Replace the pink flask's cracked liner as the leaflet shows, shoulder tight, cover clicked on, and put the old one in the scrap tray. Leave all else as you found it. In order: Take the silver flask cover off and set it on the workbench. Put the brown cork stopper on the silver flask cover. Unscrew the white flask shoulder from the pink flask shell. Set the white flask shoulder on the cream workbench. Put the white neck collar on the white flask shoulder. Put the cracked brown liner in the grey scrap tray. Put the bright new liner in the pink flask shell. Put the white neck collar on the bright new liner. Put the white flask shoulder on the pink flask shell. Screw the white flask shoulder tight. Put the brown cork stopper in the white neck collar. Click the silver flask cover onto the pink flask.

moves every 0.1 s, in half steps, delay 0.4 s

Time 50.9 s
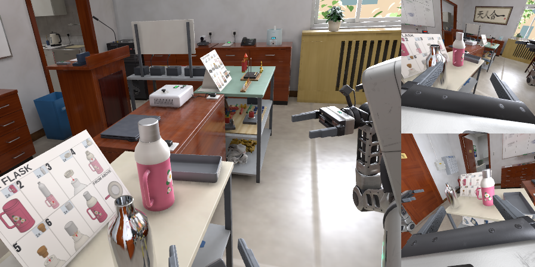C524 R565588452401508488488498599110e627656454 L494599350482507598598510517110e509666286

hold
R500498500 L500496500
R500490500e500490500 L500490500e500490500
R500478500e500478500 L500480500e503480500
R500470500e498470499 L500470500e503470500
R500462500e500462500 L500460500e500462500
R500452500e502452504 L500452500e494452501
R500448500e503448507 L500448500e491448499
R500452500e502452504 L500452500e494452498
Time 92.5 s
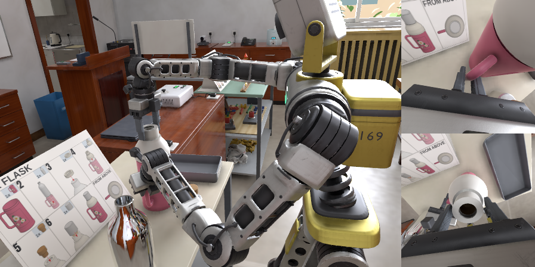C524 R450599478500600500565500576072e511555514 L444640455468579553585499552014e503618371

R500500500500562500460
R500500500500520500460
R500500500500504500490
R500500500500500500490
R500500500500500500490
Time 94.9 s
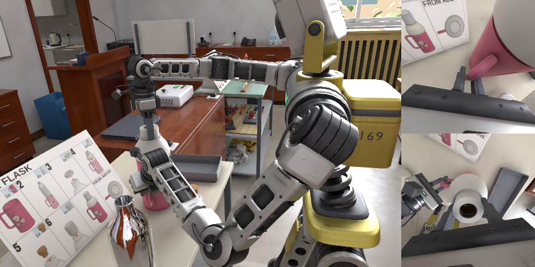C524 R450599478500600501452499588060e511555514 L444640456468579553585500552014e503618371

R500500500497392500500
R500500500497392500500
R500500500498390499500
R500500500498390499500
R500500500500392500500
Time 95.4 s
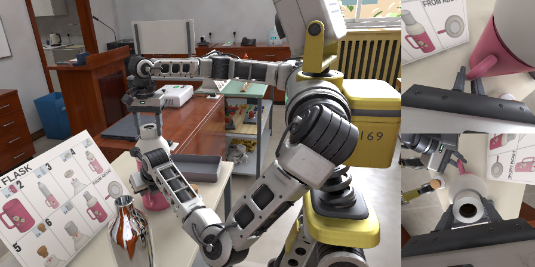C524 R450599478500600501400500503060e511555515 L444640456468579552585500552014e502618371

R500500500498392499500
R500498500498398499500
R500494500500436500500
R500490500
R500490500
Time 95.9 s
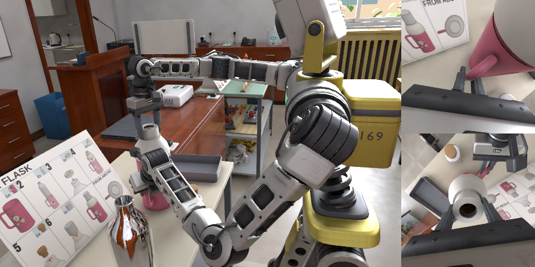C524 R450598478500600500447500415060e511555514 L444640455468579553585499552014e503618371

hold
hold
hold
R500474500
R500442500
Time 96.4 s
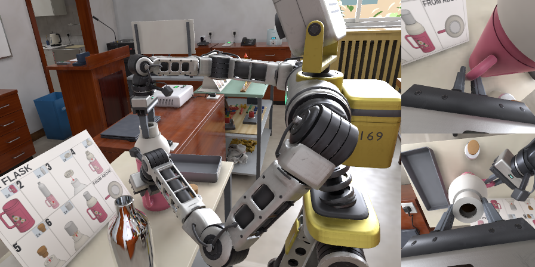C524 R450597478500600500483500401060e511554514 L444640455468579553585499552014e503618371

R501416498
R506406499500502500500e505438486
R530414500500514500500e521428508
R559434501500528500500e541430532
R585462502500540500500e554448554
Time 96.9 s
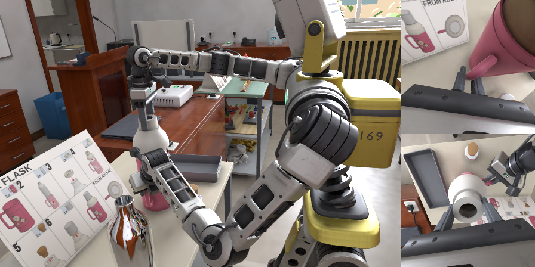C524 R450586478500600500483500402060e510548512 L444640455468579553585499552014e503618371

R602484502498546499500e559474565
R606506508498548499500e561492566
R602526512500548497500
R581554517500550497500
R558580522500550497500
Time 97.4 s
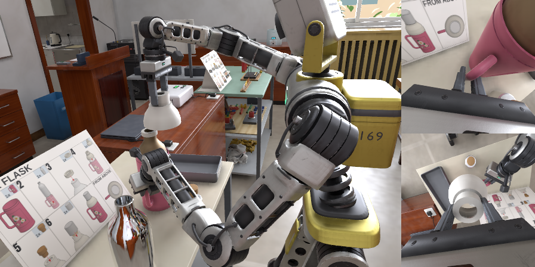C524 R467570478499600500456499410060e522533523 L444640455468579553585499552014e503618371

R531598522498548499500
R511604518500548500500
R499606514500548500500
R493606513500548500500
R490606510500548500500
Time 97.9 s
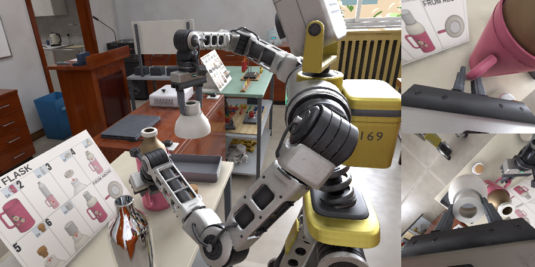C524 R486587483500600500420499440060e534540537 L444640455468579553585499552014e503618371

R490606507500548500500
R491606506499546502500
R494604505499546502500
R496598502500544500500
R497590500500538500500
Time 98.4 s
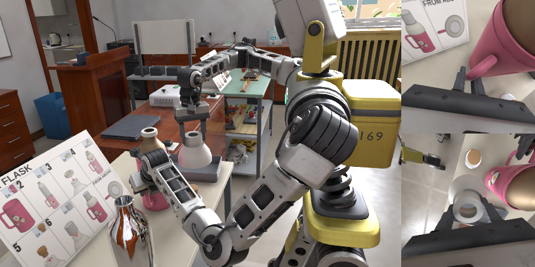C524 R485617486500600500402500482060e533553539 L444640455468579553585499552014e502618371

R500572500500524500500
R500550500500510500500
R500530500
R500516500
hold
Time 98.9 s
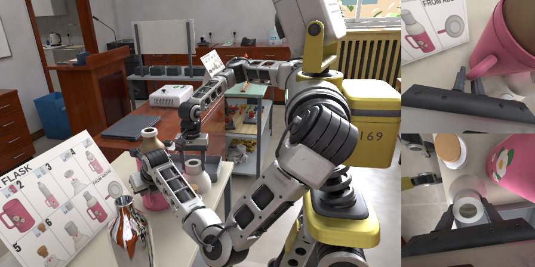C524 R484643487500600500402500518060e530565537 L444640455468579553585499552014e502618371

R500502500
hold
hold
R500502500499500502519
hold
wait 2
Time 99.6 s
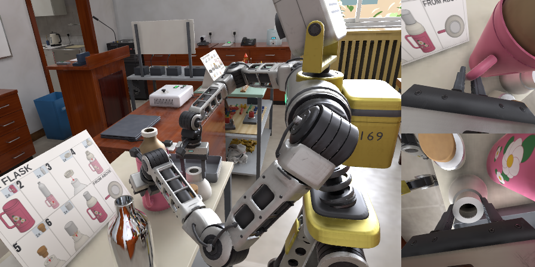C524 R484647487500600500402500520060e529567536 L444640455468579553585499552014e503618371

R500486500e500484503
R500462500
R501438498498512503500
R504418495490532510500
R503404492484548518500
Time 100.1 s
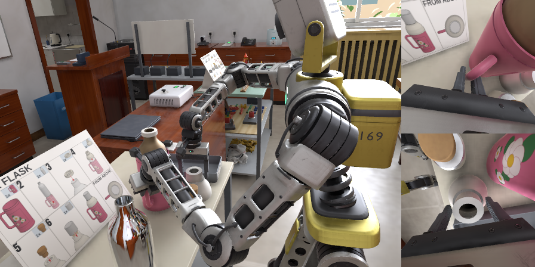C524 R484647487499600500402499520079e530566536 L444640455468579553585499552014e502619371

R501400488483554520500
R495400486483554520497
R489400487483554520500
R481402489483554520496e518464506
R472404487483556520500e506462499
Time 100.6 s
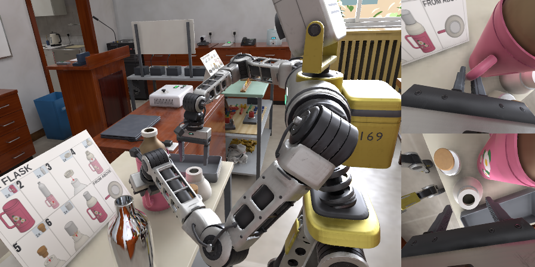C524 R484627486488599493411493546079e539558543 L444640455468579553585499552014e502619371

R460408483482556521500e493466493
R447414484482554521500
R433428486483554520500
R422448485484552518500
R428470487487542518500
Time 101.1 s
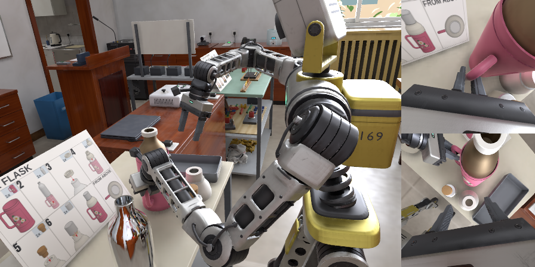C524 R479599482464593490449489585073e542549544 L444640455468579553585499552014e503618371

R450492494491530513500
R471506499495518506500
R483506500498508503500
R493502500499504502500
R497500500
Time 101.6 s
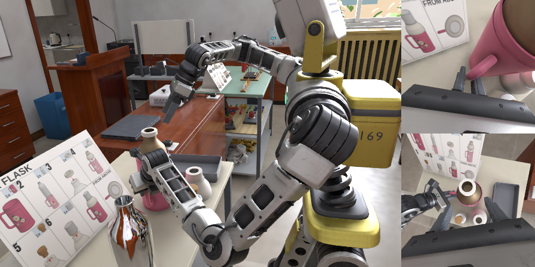C524 R461584478445583498493498600073e532545537 L444640455468579553585499552014e503618371

hold
hold
hold
hold
R487520501499500502500
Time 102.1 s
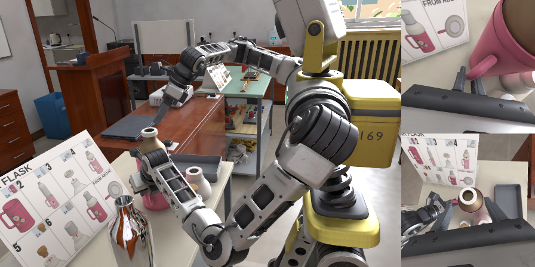C524 R457585478443582500500500600073e530545536 L444640455468579553585499552014e503618371

R474538501
R470544500
R473540500
R478532499e489508492
R483522500
R492510501
hold
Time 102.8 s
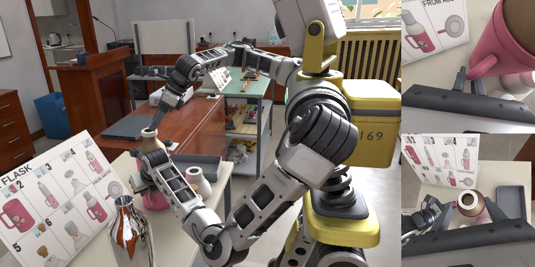C524 R452593478443582500500500600073e527550534 L444640455468579553585499552014e503618371

hold
R500500500500500500460
R500500500500500500460
R500500500500500500460
R501500498500500500490
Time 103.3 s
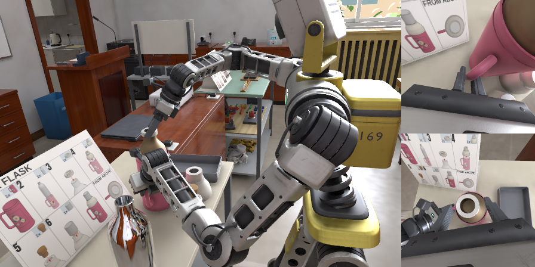C524 R449597478443582500500500600073e526550534 L444640455468579553585499552014e502618371

R500500500500500500490
R500500500500500500490
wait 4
R504476501
R514456505
R542458513500502500500
R572478523500504500500
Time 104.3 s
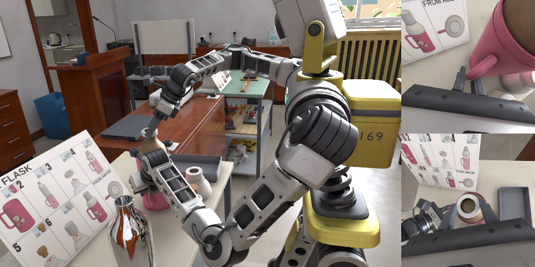C524 R449597478443582500500500600050e526550533 L444640455468579553585499552014e502618371

R584510527500504500500
R581540524500504500500
R570566519501504498500e546524531
R559580514500504497500
R549588511498504499500
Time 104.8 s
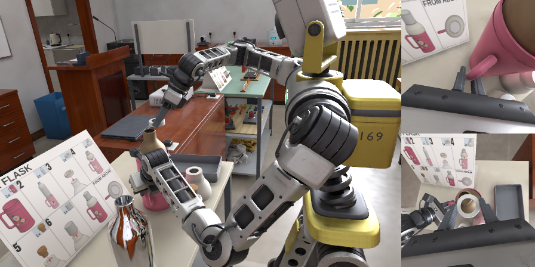C524 R461589482442581501502500600050e536548540 L444640455468579553585499552014e502618371

R540592509500504500500
R531594508500504500500
R525596503500504500500e503542500
R519592501500504500500e496540495
R512582501500504500500e495540494
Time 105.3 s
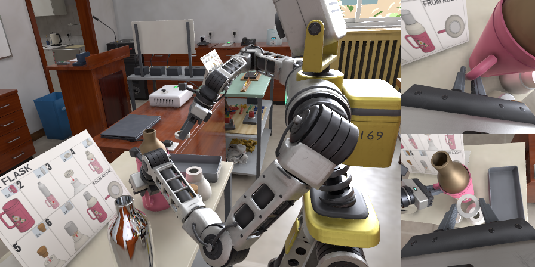C524 R478610486443582503506500600050e546558547 L444640455468579553585499552014e503618371

R506564502
R503544500
R501528498
R500516500
R500508500
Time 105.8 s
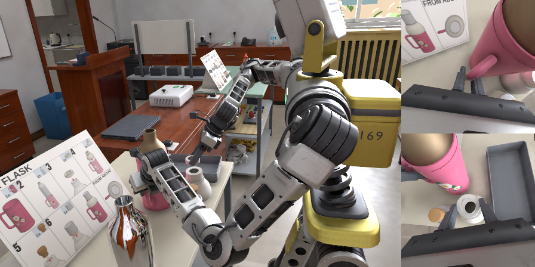C524 R483634487443582505509500600050e545569546 L444640455468579553585499552014e503618371

hold
hold
R500500500500500500500
hold
hold
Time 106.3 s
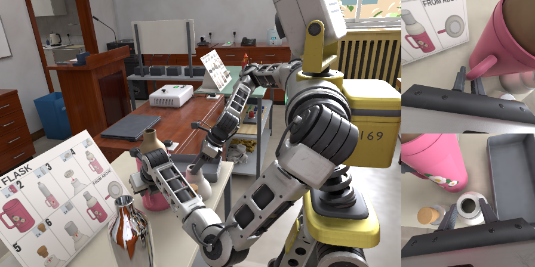C524 R483639487442581506509500600050e545572545 L444640455468579553585499552014e503618371

hold
R500500500500500500522
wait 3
R504492501
R518474499498500499500
R522452496
R507426493500498500500
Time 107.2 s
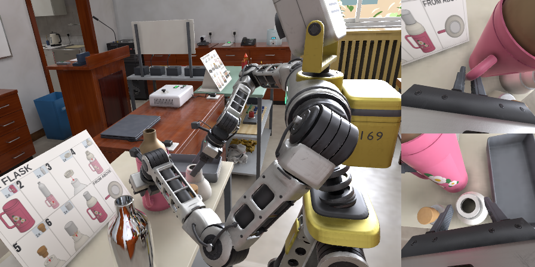C524 R483640487442581506509499600072e545572545 L444640455468579553585499552014e503618371

R487410493502496501496e498454506
R473406490500496503500e485450497
R462406487499496502497e479452495
R455408487500494500500e477452491 Le500500500
R451410486502494501496e474454488
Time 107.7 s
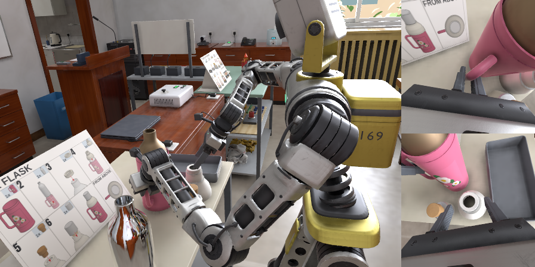C524 R486626486442582505508500600072e547565547 L444640455468579553585499552014e503618371

R446414486500496503500e470460483
R439422483500496503500e463462476
R431436482500494503500
R433456483
R449482488499498502500
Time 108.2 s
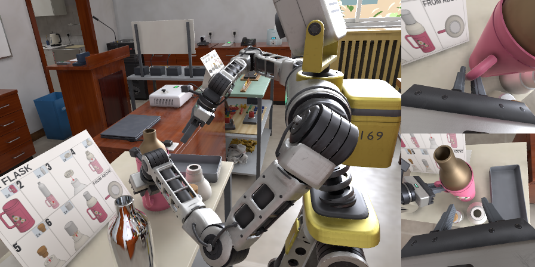C524 R474601483441581502504500600061e540552544 L444640455468579553585500552014e503618371

R468502494
R484506498
R491504499
hold
hold
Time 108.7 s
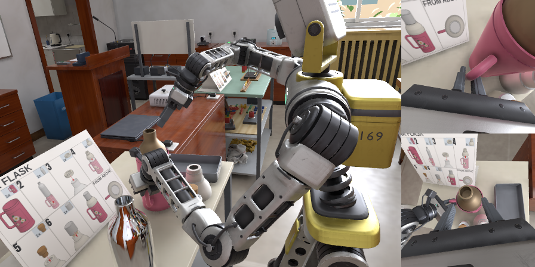C524 R458589478440580500500500600061e531548537 L444640455468579553585499552014e503618371

hold
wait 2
R487518501500498500500
R474536498
R470540500
R473536500
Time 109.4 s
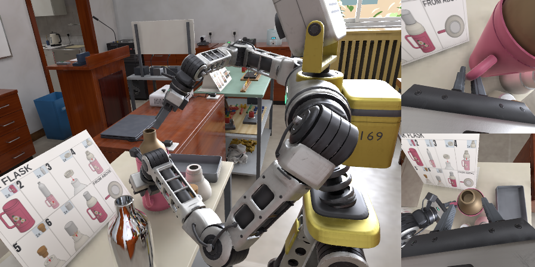C524 R456590478439580500500500600061e531548537 L444640455468579553585499552014e503618371

R478530499502500501500
R484522498
R490510500
R497504500
hold
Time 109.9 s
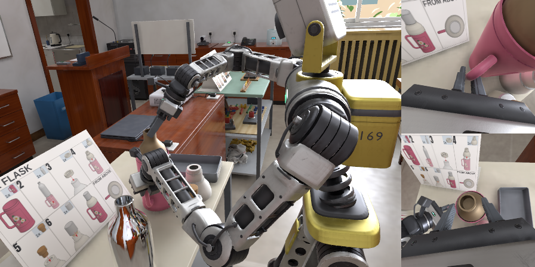C524 R450599478440580499499500600061e527553534 L444640455468579553585499552014e503618371

R502500501500500500460
R500498500500500500460
R500498500500500500460
R500498500500500500490
R500498500500500500490
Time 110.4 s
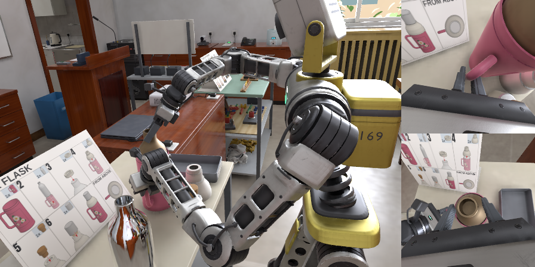C524 R448601478439580500499499600061e526554534 L444640455468579553585499552014e503618371

R500498500500500500490
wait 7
R501496498
hold
hold
hold
R502472501
R502442501e506468502
